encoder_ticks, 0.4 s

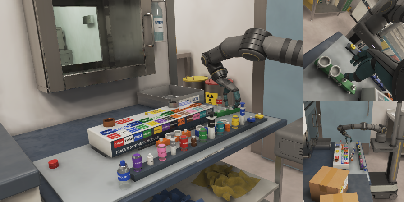R joints 153 -72 118 63 47 110 158, 475 -32 837, 0 0 -100, -99 13 0, 32, tips 13 17 105, 20 62 105, 5 62 105. Torso joints 500. Base. Camera -174 867 1145, 77 -58 -25, -61 -79 -7
3793,1230,3386,2770,2587,3296,3848,32,13,17,105,20,62,105,5,62,105,500,0,0,2048

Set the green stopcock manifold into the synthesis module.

3844,1205,3392,2685,2598,3323,3870,32,13,17,105,20,62,105,5,62,105,500,0,0,2048
